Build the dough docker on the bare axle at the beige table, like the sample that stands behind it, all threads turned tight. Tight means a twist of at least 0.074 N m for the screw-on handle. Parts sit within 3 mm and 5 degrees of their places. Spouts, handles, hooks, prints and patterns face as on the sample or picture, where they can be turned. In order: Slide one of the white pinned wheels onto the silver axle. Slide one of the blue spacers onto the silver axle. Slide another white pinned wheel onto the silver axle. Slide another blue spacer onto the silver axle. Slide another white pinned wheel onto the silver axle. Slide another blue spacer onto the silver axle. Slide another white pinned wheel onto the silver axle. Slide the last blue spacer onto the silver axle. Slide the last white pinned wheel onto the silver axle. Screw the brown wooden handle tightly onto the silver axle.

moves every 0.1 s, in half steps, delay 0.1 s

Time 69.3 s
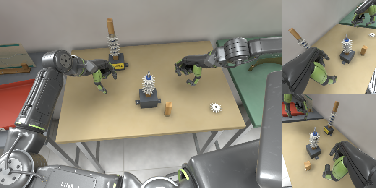C555 R539650372472594479437499578018t517524607i517570608m506544574r490540566l479539559e642602362 L466645365529595486457500410038t515490625i515417626m506457574r490460566l479461560e429616277

R593552475e586534454
R588554476e580536449
R587558474e575538443
R584562471e574538436
R580560472499502498500
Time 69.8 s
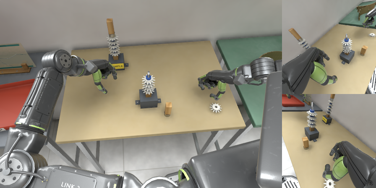C555 R563665366473594479437499578018t517524607i517570608m506544574r490540566l479539559e666612349 L466645365529595486457500410038t515490625i515417626m506457574r490460566l479461560e429616278

R573556475
R558544482
R540530489
R522514493
R509504495
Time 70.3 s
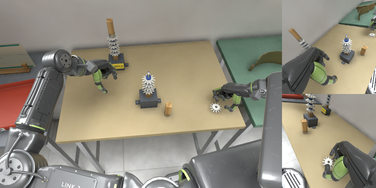C555 R579678362473594479438499578018t517524607i517570608m506544574r490540566l479539559e680619334 L466645365529595486457500410038t515490625i515417626m506457574r490460566l479461560e429616278

hold
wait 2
Rt501498504i499503506
Rt501489513i498514515
Rt501476517i498527516
Rt499470512i500529508
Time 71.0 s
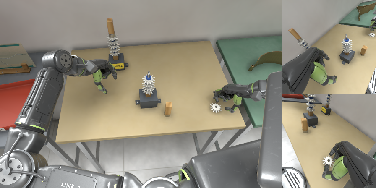C555 R580678361473594479438500578024t518521612i515576616m506544574r490540566l479539559e681620332 L466645365529595486457500410038t515490625i515417626m506457574r490460566l479461560e429616278

Rt500476503
Rt498487499i501508499
hold
hold
hold
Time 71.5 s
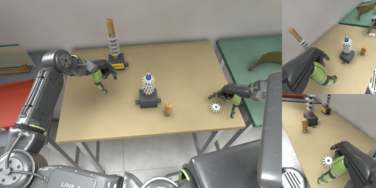C555 R580678361473594479438500578072t516488623i515606624m506544574r490540566l479539559e681620332 L466645365529595486457500410038t515490625i515417626m506457574r490460566l479461560e429616278

R500500500t499510501i499495501
R500502503t500516501i500489501
R500504503t500515501i500487501
R500506503t500512500i500487500
R499508506t500506500i500488500
R497510510t500505500i500494500
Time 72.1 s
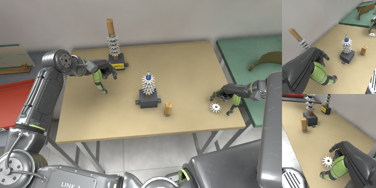C555 R579679362473594479438500578047t515505625i515591625m506544574r490540566l479539559e680620333 L466645365529595486457500410038t515490625i515417626m506457574r490460566l479461560e429616278

R497512512t500503500i500497500
R499514511t500508499i500494500m500500499r500501498l500501499
R499516508t500501500i500497500m500500501r500501500l500501500
R498514507i500500501l500500501
R498512504i500503500m500500501r500500501
